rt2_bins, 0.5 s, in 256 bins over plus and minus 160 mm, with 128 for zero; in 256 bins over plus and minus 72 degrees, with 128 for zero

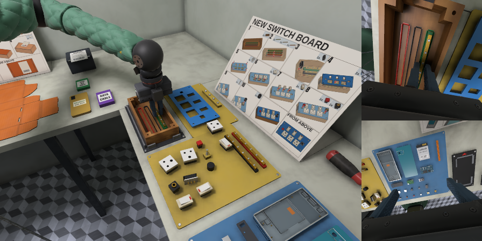R 703 -314 234, 0 0 -100, 0 -100 0, 110. L 599 308 29, 0 0 -100, 100 0 0, 12. Base. Camera 459 -242 489, 28 69 -67, 90 -42 -6

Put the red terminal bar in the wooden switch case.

0 128 128 128 128 128 128 0 159 83 162 128 128 127 220 128 128 128
